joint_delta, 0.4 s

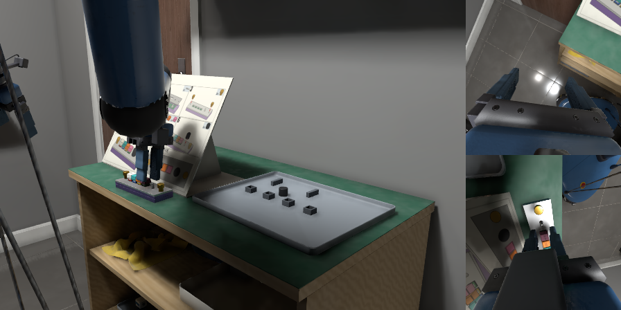R joints -25 16 84 6 -105 140, 465 -10 48, -12 6 -99, -91 40 14, 26. L joints 20 -8 127 0 -91 150, 444 350 148, 44 16 -88, -12 -96 -24, 94. Torso joints 705. Camera -311 -495 329, 91 32 -25, 33 -94 0

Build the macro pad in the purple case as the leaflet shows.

R527374746463552405509 L499499502499500501500
